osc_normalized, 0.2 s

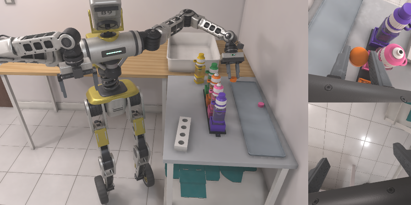R 348 -204 365, 0 0 -100, 0 100 0, 110. L 327 558 229, 64 -23 -73, -35 -94 0, 32. Base. Camera 1237 -276 903, -75 32 -58, 40 92 -2

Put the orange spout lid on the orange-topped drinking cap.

[0.000, 0.000, 0.000, 0.000, 0.000, 0.000, -1.00, -0.260, -0.097, 0.090, 0.009, 0.004, -0.214, 0.60, 0.000, 0.000, 0.000]
